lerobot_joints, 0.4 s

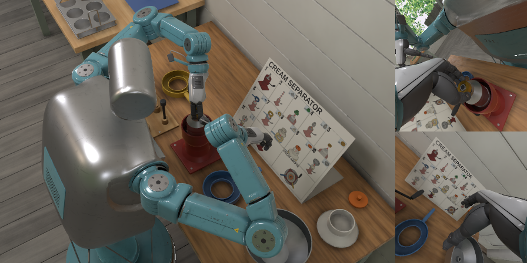R joints 104 58 -38 141 88 -115 73, 421 -240 263, 0 0 -100, 100 0 0, 96, tips 15 -12 123, 21 106 124, 4 106 125. L joints 113 28 -72 113 120 -74 -28, 390 8 221, 0 0 -100, 43 90 0, 31, tips 15 -25 124, 21 -70 125, 4 -71 125. Torso joints 129. Base. Camera -68 -804 1333, 30 53 -80, 86 -51 -1
{"right_j1.pos": 103.6, "right_j2.pos": 58.3, "right_j3.pos": -38.3, "right_j4.pos": 141.4, "right_j5.pos": 87.9, "right_j6.pos": -115.0, "right_j7.pos": 73.0, "right_grip.pos": 100, "right_thumb_x.pos": 15.0, "right_thumb_y.pos": -12.0, "right_thumb_z.pos": 123.1, "right_index_x.pos": 21.2, "right_index_y.pos": 105.7, "right_index_z.pos": 124.2, "right_middle_x.pos": 4.0, "right_middle_y.pos": 106.4, "right_middle_z.pos": 125.3, "left_j1.pos": 113.3, "left_j2.pos": 28.1, "left_j3.pos": -72.1, "left_j4.pos": 112.6, "left_j5.pos": 120.0, "left_j6.pos": -74.0, "left_j7.pos": -28.2, "left_grip.pos": 32, "left_thumb_x.pos": 14.7, "left_thumb_y.pos": -24.7, "left_thumb_z.pos": 123.7, "left_index_x.pos": 21.5, "left_index_y.pos": -70.4, "left_index_z.pos": 125.1, "left_middle_x.pos": 4.2, "left_middle_y.pos": -71.3, "left_middle_z.pos": 124.7, "t1.pos": 129.4, "forward.pos": 0.0, "left.pos": 0.0, "turn_left.pos": 0.0}

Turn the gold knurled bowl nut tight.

{"right_j1.pos": 103.4, "right_j2.pos": 58.4, "right_j3.pos": -38.3, "right_j4.pos": 141.5, "right_j5.pos": 87.8, "right_j6.pos": -114.8, "right_j7.pos": 73.0, "right_grip.pos": 100, "right_thumb_x.pos": 15.0, "right_thumb_y.pos": -12.0, "right_thumb_z.pos": 123.1, "right_index_x.pos": 21.2, "right_index_y.pos": 105.6, "right_index_z.pos": 124.3, "right_middle_x.pos": 4.0, "right_middle_y.pos": 106.3, "right_middle_z.pos": 125.3, "left_j1.pos": 111.4, "left_j2.pos": 11.8, "left_j3.pos": -71.5, "left_j4.pos": 92.4, "left_j5.pos": 131.9, "left_j6.pos": -101.7, "left_j7.pos": -73.8, "left_grip.pos": 17, "left_thumb_x.pos": 16.2, "left_thumb_y.pos": -35.3, "left_thumb_z.pos": 121.9, "left_index_x.pos": 21.1, "left_index_y.pos": -63.1, "left_index_z.pos": 123.6, "left_middle_x.pos": 4.3, "left_middle_y.pos": -67.9, "left_middle_z.pos": 123.8, "t1.pos": 130.7, "forward.pos": 0.0, "left.pos": 0.0, "turn_left.pos": 0.0}
